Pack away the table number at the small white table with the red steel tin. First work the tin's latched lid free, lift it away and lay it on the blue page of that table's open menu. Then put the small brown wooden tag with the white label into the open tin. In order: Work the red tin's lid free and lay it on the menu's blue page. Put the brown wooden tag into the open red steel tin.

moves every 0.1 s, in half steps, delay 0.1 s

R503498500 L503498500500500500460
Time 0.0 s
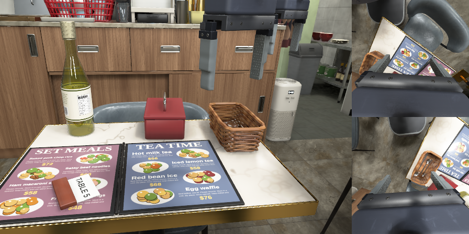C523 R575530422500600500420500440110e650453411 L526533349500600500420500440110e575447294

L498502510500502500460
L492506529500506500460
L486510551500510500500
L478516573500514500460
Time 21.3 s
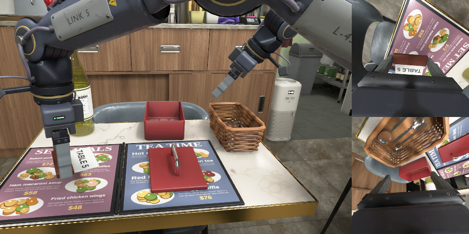C523 R536558424446581524459500409110e628461404 L449574356497600499453500589091e518491323

L549480591500516500500
L553494596500516500500
L551498594500514500500
L553498596500514500500
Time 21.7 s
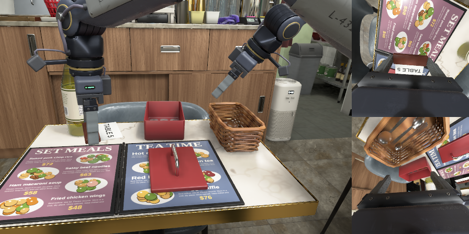C523 R536558424446581524459500409110e628461404 L460568377497600499466500594091e522486333

L553498596500516500500
L553498596502516501500
L554498597502516501500
L553496596500516500500
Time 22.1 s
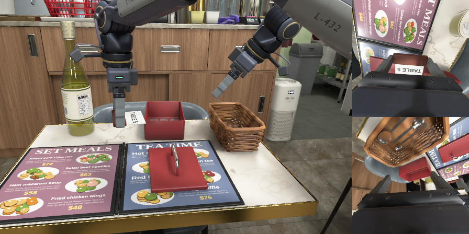C523 R536558424446581524459500409110e628461404 L471568398496600499477500597091e525488345

L551498594500514500500
L551498594500514500500
L553500596502516501500
L550504589502514501500
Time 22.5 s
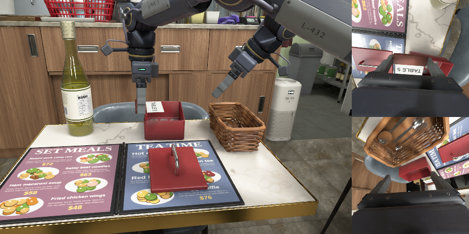C523 R536558424446581524459500409110e628461404 L482568419496600499488500599091e529493359

L546510581500514500500
L531522556
L516528529500504500500
L506518509
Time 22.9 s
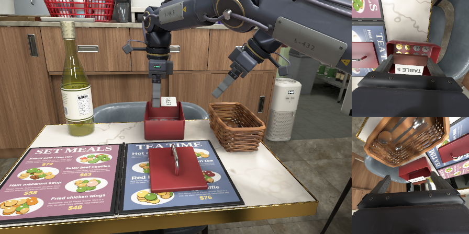C523 R536558424446581524459500409110e628461404 L490572434496600499496501600091e533502369

hold
hold
hold
hold
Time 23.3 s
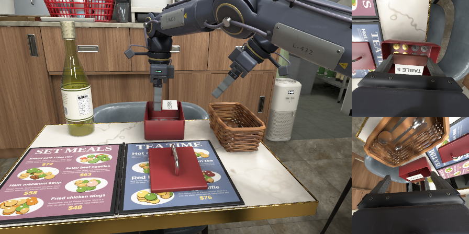C523 R536558424446581524459500409110e628461404 L490574435496600500497500600091e533502370

hold
L504498498
L502498497
L502498497
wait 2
L504518498
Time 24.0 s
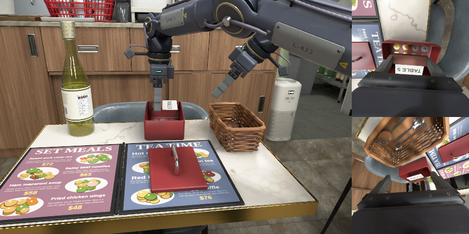C523 R536558424446581524459500409110e628461404 L490574435496600500497500600091e533502369

L503536500
L503552500
L503556500
L504552498
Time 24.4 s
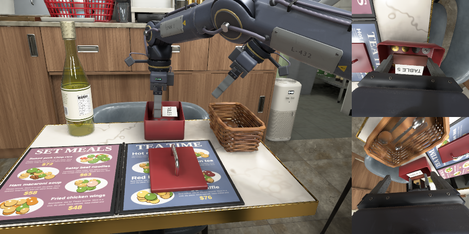C523 R536558424446581524459500409110e628461404 L490583435497600499497500600091e532507370

L501540498
L501526498
L504518498
L503506500
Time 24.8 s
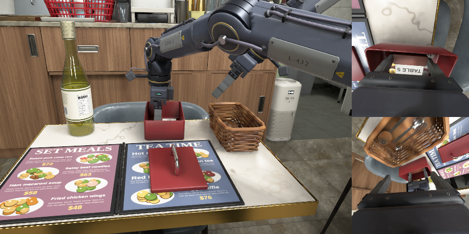C523 R536558424446581524459500409110e628461404 L490591435497600500497500600091e532510371

hold
hold
hold
L503498500500500500511
hold
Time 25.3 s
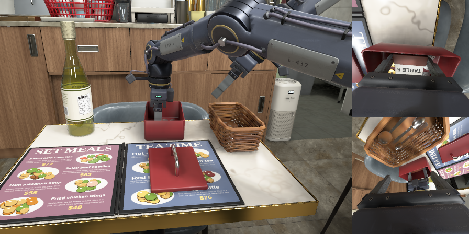C523 R536558424446581524459500409110e628461404 L490592435497600500497500600091e532511371

hold
hold
hold
hold
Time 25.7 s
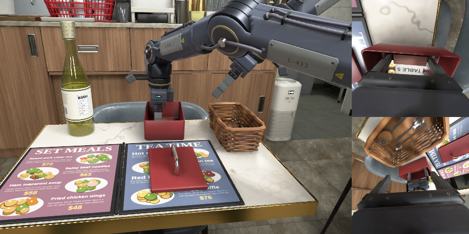C523 R536558424446581524459500409110e628461404 L490592435497600500497500600102e532511371

L504488498
L504474498
L501456498
L501442498
L505424496
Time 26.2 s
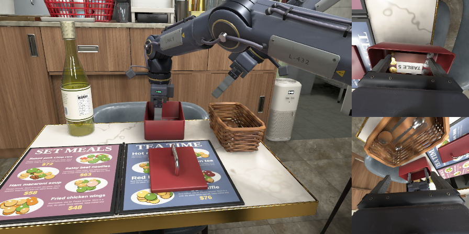C523 R536558424446581524459500409110e628461404 L490585435497600500497500600102e532506370

L510406492
L521402481
L535414464e501420450
L538436456
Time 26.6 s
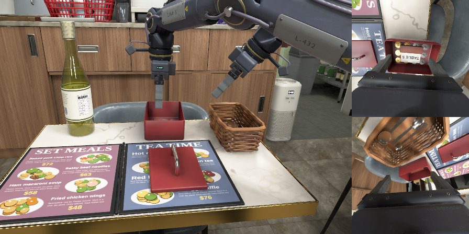C523 R536558424446581524459500409110e628461404 L492569433496600500497500600102e534496366

L531456463
L522476476
L511488491
hold
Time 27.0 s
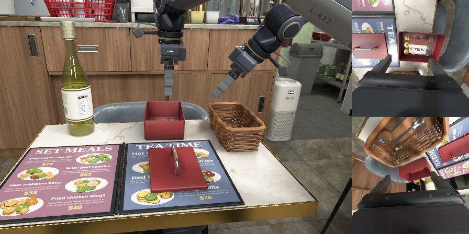C523 R536558424446581524459500409110e628461404 L498558425496600500497500600102e534483356

hold
hold
hold
hold
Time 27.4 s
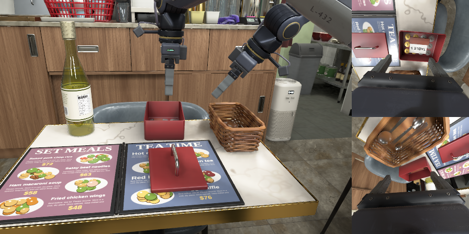C523 R536558424446581524459500409110e628461404 L498558425497600500497500600102e534483357

hold
hold
hold
hold
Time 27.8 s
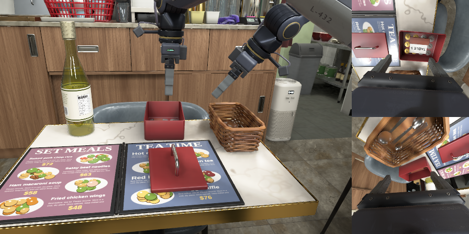C523 R536558424446581524459500409110e628461404 L498558425497600500497500600102e534483357

hold
hold
hold
hold
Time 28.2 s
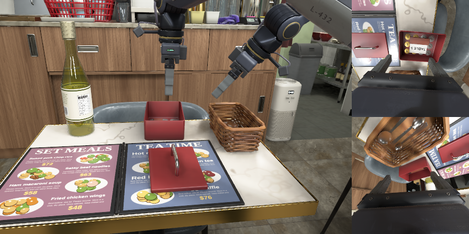C523 R536558424446581524459500409110e628461404 L498558425497600500497500600102e534483357

done
